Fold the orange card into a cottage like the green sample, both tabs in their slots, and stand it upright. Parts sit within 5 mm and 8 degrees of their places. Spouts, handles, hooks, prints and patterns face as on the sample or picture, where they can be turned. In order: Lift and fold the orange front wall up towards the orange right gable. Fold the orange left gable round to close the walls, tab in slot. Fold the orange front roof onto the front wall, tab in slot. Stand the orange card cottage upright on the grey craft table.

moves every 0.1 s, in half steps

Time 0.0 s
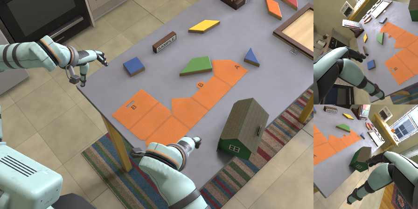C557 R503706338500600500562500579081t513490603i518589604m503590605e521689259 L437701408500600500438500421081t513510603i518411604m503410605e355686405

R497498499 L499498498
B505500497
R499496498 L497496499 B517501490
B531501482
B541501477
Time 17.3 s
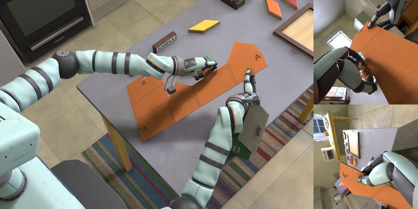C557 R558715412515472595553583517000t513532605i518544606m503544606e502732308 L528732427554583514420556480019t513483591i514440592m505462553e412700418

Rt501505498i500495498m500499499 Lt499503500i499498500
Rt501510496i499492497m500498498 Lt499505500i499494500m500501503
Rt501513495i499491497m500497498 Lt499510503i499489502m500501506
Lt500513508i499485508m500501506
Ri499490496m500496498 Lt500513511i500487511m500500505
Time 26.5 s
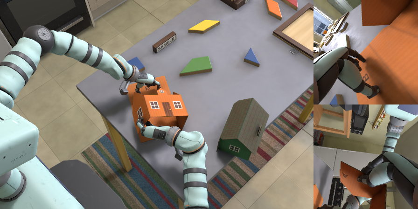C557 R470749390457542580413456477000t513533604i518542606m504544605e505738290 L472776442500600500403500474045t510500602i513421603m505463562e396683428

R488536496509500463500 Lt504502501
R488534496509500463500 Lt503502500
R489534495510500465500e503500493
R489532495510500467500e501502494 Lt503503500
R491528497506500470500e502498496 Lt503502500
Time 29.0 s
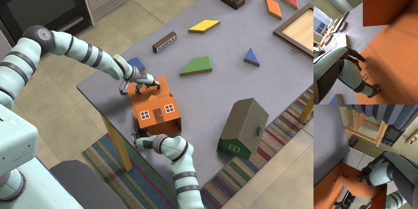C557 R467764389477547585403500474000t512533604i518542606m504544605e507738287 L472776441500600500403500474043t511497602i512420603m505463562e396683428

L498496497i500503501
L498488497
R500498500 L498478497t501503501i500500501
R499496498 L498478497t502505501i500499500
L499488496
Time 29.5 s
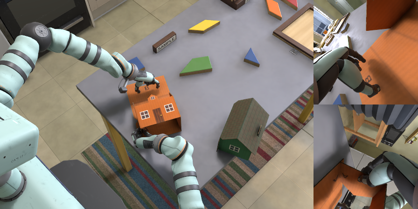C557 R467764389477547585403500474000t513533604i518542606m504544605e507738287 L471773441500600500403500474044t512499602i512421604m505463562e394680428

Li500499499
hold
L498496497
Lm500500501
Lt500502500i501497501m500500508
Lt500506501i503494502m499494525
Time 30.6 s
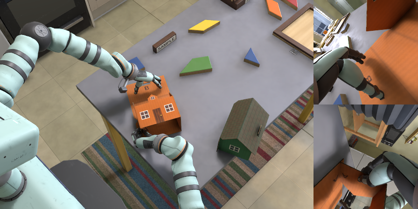C557 R467764389477547585403499474000t513533604i518542606m504544605e507738287 L471772441500600500403500474081t512511603i517410604m503415606e394680429

Lm500493499
hold
Rt501508497i499495498m500499499 Lt500489501i500505501m500506500
Rt500501500i500499500m500499500 Lt500484501i500510501m500512500
Rt500499500i500501500m500501500 Lt500484501i500512501m500512500
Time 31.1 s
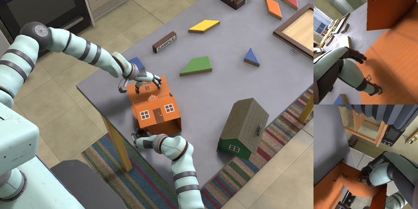C557 R467764389477547585403500474000t512532605i518543606m504544605e507738287 L471773441500600500403500474068t512499604i518418605m503419605e394680429

Rt500498500i500501500m500502500 Lt500486500i500512500m500512500
Rt500498500i500502501m500503500 Lt500487500i500511500m500512500
Rt500498500i500503500m500503500 Lt500488500i500511500m500512500
Rt500493500i500511500m500508500 Lt500489500i500512500m500512500
Rt501488500i500515500m500512500 Lt500491500i500512500m500512500
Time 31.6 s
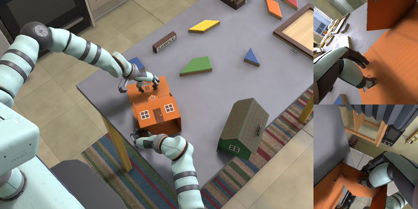C557 R467764389477547585403500474011t512527605i518550606m504550605e507738287 L471773441500600500403500474033t512482604i518436606m503436605e394680429

Rt501483500i500518499m500516500 Lt501500500i500505500m500503500
Rt500481500i500518499m500518500 Lt502486497i500510498m500505499
Rt500481500i500518499m500519500 Lt500499500i500504500m500503500
Rt500482500i500517500m500518500 Lt500498500m500505500
Rt500489500 Lt500492498i500507498m500504499
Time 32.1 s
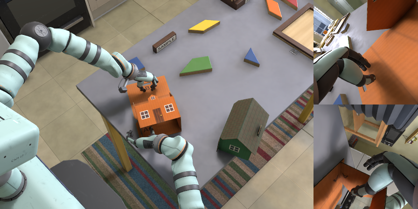C557 R467764389477547585403500474065t513500605i518577605m504577606e507738287 L471773441500600500403500474019t513476604i517444605m503444605e394680429

Lt500502501i501500500m500501500
Lt500494499i500505499m500502500
Lt499505502i500496502m500500501
Li500497501
hold
L498492497t500502500i500499500
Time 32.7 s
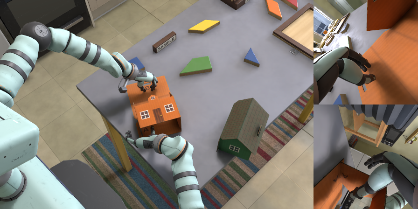C557 R467764389477547585403500474071t512497605i518580605m504581605e507738287 L471773441500600500403500474018t512476605i518445606m503445605e394680429

L498482497
R501496494 L493478497496494498500
R503490483 L486482497491488497500
R506484472 L476488497487480494500
R509478463 L470492494481474493500
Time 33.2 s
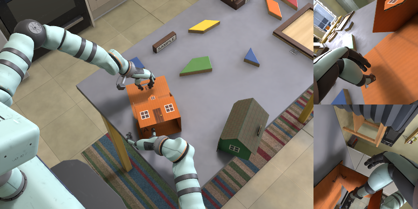C557 R468762386477547585403500474071t512497605i518580605m504581605e508738284 L469769441503600494406501465019t512477604i518444606m503445605e389679430

R510474465497500499500 L465496494480472492500
R512472475492500498500 L465496494479470490500
R515470490483500497500 L465496497477470491500
R518466502477502494500 L465496497477470491500
R522464512471502493500 L465498497477470491500
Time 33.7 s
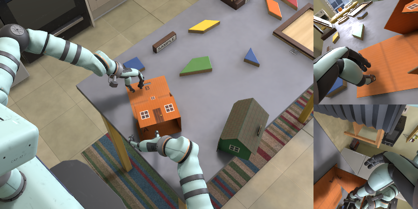C557 R472755381480557579403500475071t512497605i518580605m504581605e515731283 L460768440515596476420498440019t512477604i518444606m503445605e374683431

R522464514467500493500 L465498497477470491500
R522462514466500492500 L465496494479470490500
R522460514466502492500 L465496494480470492500
R521464517466502492500 L463496495478470493500
R520474520467502490500 L464496493477470491500
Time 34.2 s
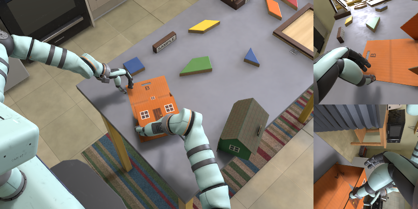C557 R478747385485581557403499477071t513497605i518580605m504581605e522715298 L451768439532588464440489421019t512477604i518444606m503445605e360687429

R519484526467502490500 L464496493479470490500
R517494532468502492500 L467496493479470490500
R514500532471502493500 L471496495477470491500
R511500524477502494500 L473498496478470493500
R507502514485502496500 L476496497480470492500
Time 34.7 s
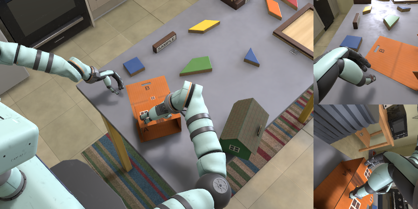C557 R483746393492595532402499478071t513497605i518580605m504581605e518703315 L442767438550576459463475410019t512477604i518444606m503445605e349691426

R503506505493500497500 L482494498479470490500
R502508499496500498500 L487494499477470491500
R502510496 L493494500478470493500
R501510494503500501500 L497492502480470492500e492506496
R500508493507500500500 L501492504479470490500
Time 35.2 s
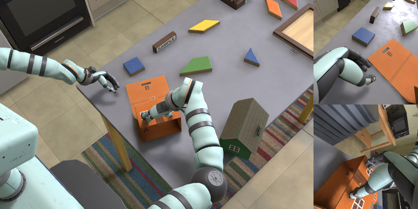C557 R484748393492596528402499478071t512497605i517581605m504581605e517703317 L440766439568563462487459410019t512477604i518444606m503445605e343693423

R502508489510500501500t501502501i501497501m500499500 L503494505479470490500
R506508479517500503500t501508501i501494501m500497500 L503494505478470493500
R507508471522500505500t501514501i501490501m500495500 L503492505478470493500
R508508468525500505500t502520501i501486501m500494500 L505490504479470490500
R507510471522500505500i502488501 L506492501479470490500
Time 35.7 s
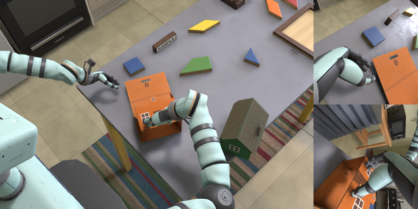C557 R485748389489589543402498478060t510504606i515578606m504576605e522708306 L441764442583549472508441420019t512477604i518444606m503445605e342697421

R507510478517500503500t503509500i502493501m500499500 L505494504480472492500e494524492
R506510487511500502500t503500499i502499500m500502500 L510494508484476494500e499530491
Rt502495499i502501500m500503500 L521496510488482496500e510536493
Rt502492500i502502500m500504500 L533496510493490497500e519538497
R500508500t502491500i502503500 L540496510e527540497
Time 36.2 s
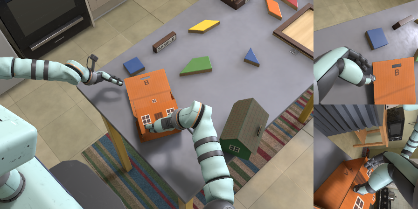C557 R486748386487585551402497478054t510510605i516575606m504577605e523712300 L446763444590541483519430432019t512477604i518445606m503445605e343705420

R498508501499500498500t502492500 L542496506500498500500e531534499
R499506506493500497500t503493500i502503500m500501500 L541492504e534520504
R497504514488500496500m500501500 L535482498500502500500e527506508
R494500521481500493500t505494500i500503500m500502500 L520466487499504503500
R492500524477500494500t507494500 L510454479498504504500
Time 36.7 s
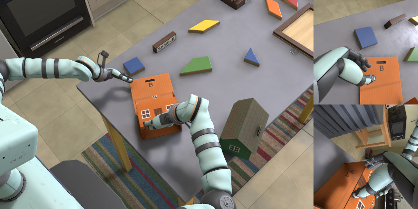C557 R485748389490590543402499478066t507501605i518579606m504580605e521708307 L455759444589542482519429432019t512477604i518445606m503445605e350709421

R492500524477502494500t508495500 L507450474499504503500
R493502519481502496500t508497500 L509452470501504504500
R496504512486500497500 L510454467499504506500
R500504507492500498500t505500499 L513456465498506504500
Rt504501499i500500499 L513460462499506506500
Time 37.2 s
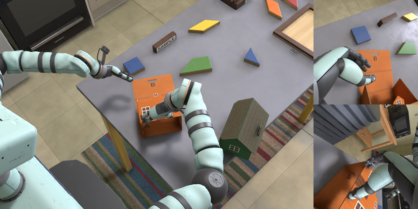C557 R483748393495596529402501479073t514495604i518581606m504581605e517702317 L457747436587545478519429432019t512477604i518445606m503445605e351702424

R501506502499500503500m499501500 L514464460499506506500
Rt502502500 L516470456501506504500
R501506497t501503501i499500500 L516478451502506506500e518534495
L514486452502506506500e523580477
Rt501503501 L513492458501504504500e527592468
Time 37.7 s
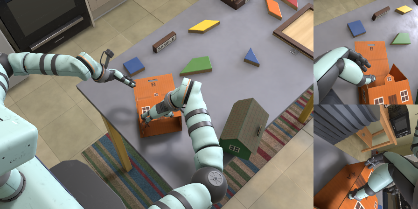C557 R483748394495596528402501479073t514496604i518581605m503581605e517702318 L461740424583550474519431430019t512477604i518445606m503445605e356709423

Rt501504501m501499500 L511496466501502504500e528580467
L509496477502502503500e524556475
Rt500505501 L505498489e512528485
hold
Rt500505501
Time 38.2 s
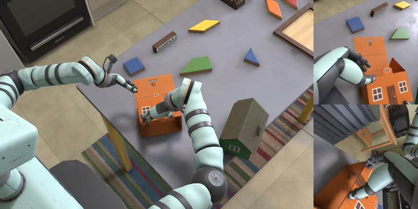C557 R484748394495596528402501479072t514496604i518581605m504581605e517702318 L463740419581552473520432429019t512477604i518445606m503445605e361721417

Rt500505501
Rt500506501
Rt499506501
L502498499
Rt499507501 L503500498
hold
L500498500
Rt499507501
hold
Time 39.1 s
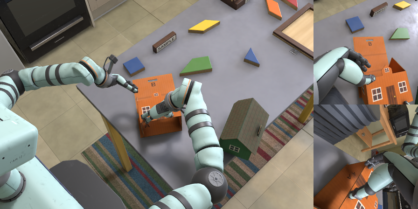C557 R484748393495596528402501479072t513497604i517581605m504581605e517702318 L463740419581552473520432429019t512477604i518445606m503445605e361721417

R499498498t499508501 L496502505
R498488501 L493508514499500498500
R499482503499502503500 L485520532499500496500
R499482503501506502500t500498500 L477532544500500493500
R499486506500512500500t500495499 L470540553500500493500
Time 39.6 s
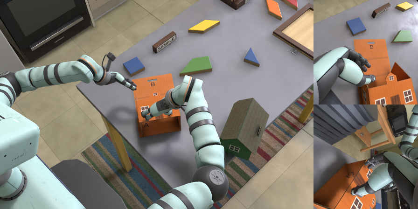C557 R484746395494596528402500481065t512503605i517581605m504581605e517701318 L460745426583549472518431430019t512477604i518445606m503445605e356723415

R498494508500516500500 L468544560500500493500
R500502507500512500500t500496499 L467544563502498492500
R502508503500506500500 L468546564502498492500
R503510501 L472544562500498493500
R502510499 L474538555500498493500
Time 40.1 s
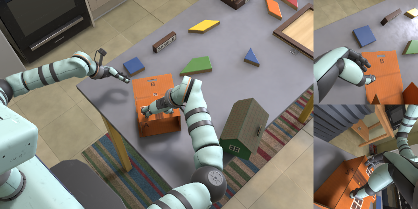C557 R484747397497596528400500490070t512498604i517581605m504581605e517702318 L452758444586543473513430430019t512477604i518445606m503445605e348725411

R499510496 L480528539
R499508496 L487516523501500497500
R501508494504500499500i501500500 L492506510
R500508493506500498500
R501508487510500501500e508524476
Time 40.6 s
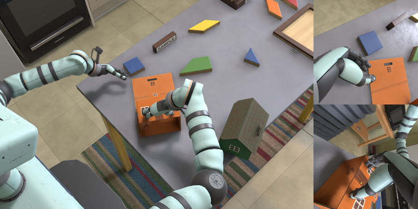C557 R484748396496595531401499490071t512498604i516581605m504581605e517704316 L448763451587540473511429430019t512477604i518445606m503445605e347725410

R502508482514502500500t501500501i502500501e512532463 L502498499
R503506476519502499500i503500501
R505508471520500501500
R504510473520498501500t502501500
R502510477517498501500i504499500
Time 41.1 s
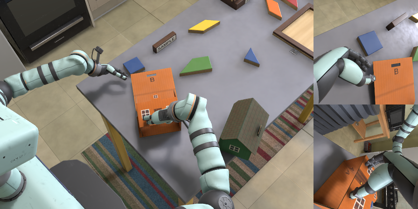C557 R485748391494589546400498490071t512498605i516581605m504581605e521711305 L449763451587540473511429430019t512477604i518445606m503445605e348726410

R502510484513500501500
R502508492507500500500i505499500
R499508496
R499508498502498499500
hold
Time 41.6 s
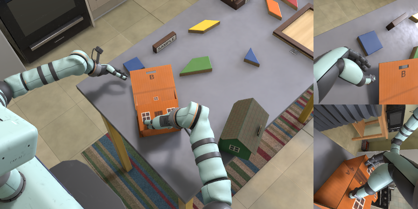C557 R485748389492585552401497490071t514497604i518581605m504581605e522714300 L449763451587540473511429430019t512477604i518445606m503445605e348726410

hold
Rt500502500 L508492497
L517486496
Rt499502500 L525486498
Ri503498501 L532490501
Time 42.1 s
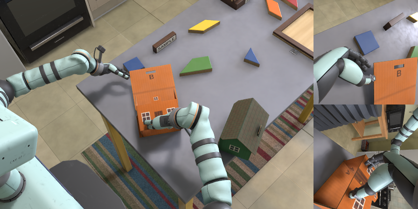C557 R485748389492585552401497490071t514497604i518581605m504581605e522714300 L452761450587540473511429430019t512477604i518445606m503445605e350726411

L533496502
R498506501t499502501 L532496505
R497506507495500496500 L530492502501500502500
R496504512489500495500 L526488495499502503500
R494504521482500495500t499502500 L517476486499504503500
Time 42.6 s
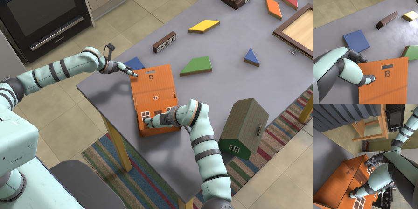C557 R485748390493587549401497490071t513498605i518582605m504581605e522712302 L460760451587541472511429430019t512477604i518445606m503445605e358726413

R493504526477500494500i503497500 L508462480499504503500
R493506526477500494500 L505454475499504503500
R495506525478500493500 L506454472499504503500
R496508519484498494500i502497501 L506458470499504506500
R498508511489498495500 L507460467499506506500
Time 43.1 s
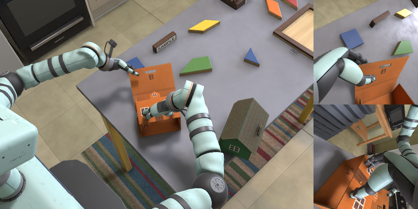C557 R484748396495595531400498490070t512498604i519581605m504581605e517705316 L462749444584544469511429430020t512477604i518444606m503445605e358722417

R499508503495500496500i501497501 L506462462499506506500
L507464460501504504500
Rt501501500 L509470456501504504500
L508476454501506504500
Rt501500500 L508484454502506506500
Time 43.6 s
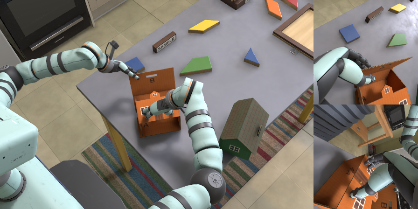C557 R484748397495596529400498490070t512498604i519581605m504581605e516704318 L464741433580548465511430429020t512477604i518444606m503443606e360718419

Ri500496501 L507490457502506506500m501502499
L507494464502504503500
L506496472501504502500
L502498482m500503499
Rt502500500 L502498492
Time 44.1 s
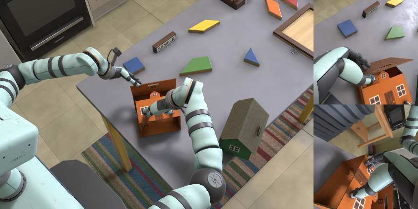C557 R484748397495596529401498490070t512498604i518581606m504581605e516704318 L466740425578551463511432428020t512477604i518444606m504443605e362717420

Lm499503499
hold
L501498497501500502500
Rt502500501 L501500490504500502500
L501500483507500500500
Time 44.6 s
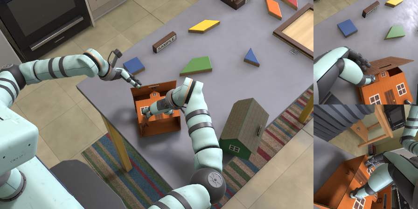C557 R484748397495596529401498490070t512498605i518581606m504581605e516704318 L466741423577553464512433426019t512477604i518444606m503445605e362717420

L502504482507498500500
Ri500496500 L502508484508498502500
L501512490508500502500
Rt503500500 L501514497508500502500
L502514499508500502500m500499500
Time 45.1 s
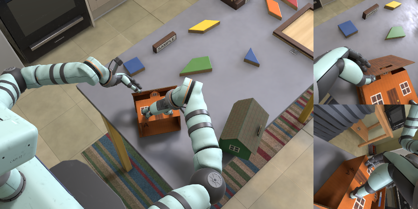C557 R484748397496596529401499490070t512498605i517581605m504581605e516704318 L466744421577556469513440421019t513477604i518444606m503446604e363720419

L501512497508500502500
Rt503500499 L502510489506500501500m500498501
Ri501497501 L503508483503500501500
L505506475m499498502
Rt503500500i501497501 L507504471
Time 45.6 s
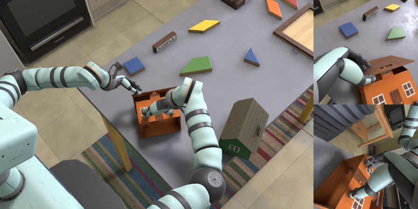C557 R484748397495596528401498490071t514497604i518581605m504581605e516704318 L466745420577558472513443419020t513477604i518444606m504445604e363721418

L507502471m498498503
Rt500501500 L508502473
Rt499502501 L510502475
Ri500496501 L509504477498502501500
Rt498502501 L508506480m498500502
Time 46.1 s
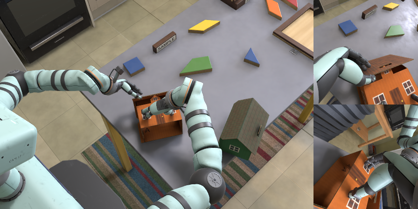C557 R484748396495596528401498490072t515497604i519581605m504581605e516704318 L466745416576559473513444418020t513477604i518444606m504443605e365722417

L508506483
Lm498501502
Rt499502500i499496500 L507506486
Rt499502500 L507500493494502502500m498502502
Ri498496500 L507492500492506506500
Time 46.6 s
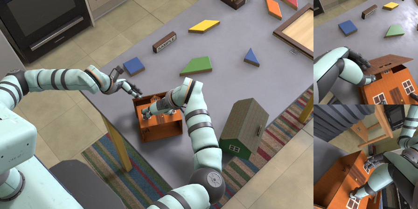C557 R484748396495596528401498490071t513498605i518581605m504581605e516704318 L466745416575559471513443419021t513477604i518444606m503443606e365722418

Rt499502500 L508492509492510510500
Ri499495501 L512496518490512514500m500503500
L515502526488516518500
L516508528487520523500m500502499
Ri500494501 L519514528488520525500
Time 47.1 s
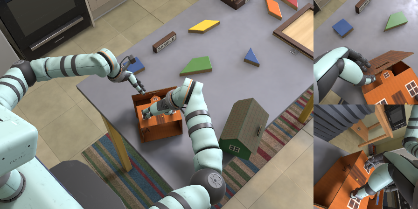C557 R484748396496596529401498490070t512499604i517582605m504581605e516704318 L470746421558567454512437423020t512477604i518444606m502445607e372715422

Rt501500500 L519516528488520525500m500501499
Ri500493501 L519512526488520522500m500500499
L517512522489518519500
L513508516493512514500m501499499
Rt501500500 L507504507496508508500
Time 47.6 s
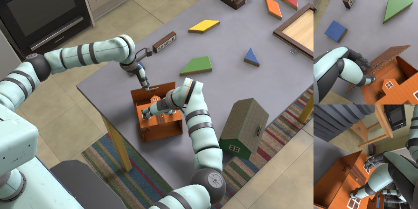C557 R484748396495596529401498490071t512498604i518582605m504581605e516704318 L473750427538570440511432428020t512477605i518444606m502445605e385710424

L502502503498504504500
Ri500493502 Lm501499500
Rt502500500
hold
Ri500493501
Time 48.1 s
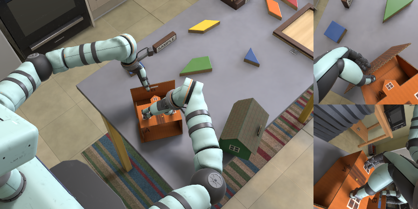C557 R484748396495596529401498490070t513498604i518581606m504581605e516704318 L473750427536570439511432428020t512477604i518444606m504444605e387710424

Ri500492501
hold
L496496498499498498500
L492492498498494497500m500500501
R501508502i500492500 L487488499496490493500
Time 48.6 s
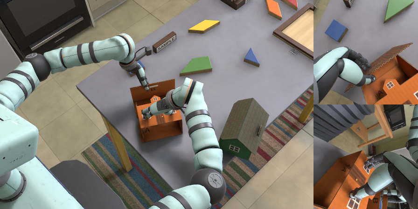C557 R484748396495596529401498490071t513498604i518581606m504581605e516704318 L472749427540569439512431429020t512477604i518444606m504444605e385710424

Rt501500501 L482484498492486488500
R503508501 L477482498491484487500m500501500
L477482498489484488500e462512497
Rt501501500i500493501 L483488499487486487500
R506508501 L486496500481486486500
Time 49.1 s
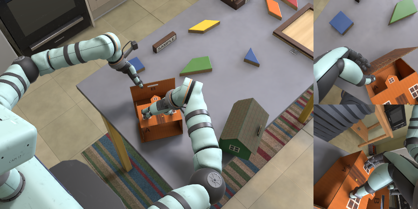C557 R484748396496596529401498490071t513498605i518581605m504581605e516704318 L467745427556557440513422439020t512477604i518444606m504444606e374712424

L488500501480488487500m500501499
L490500499482488488500
L492502498489488491500
L492506496497490492500
L493508490504492495500
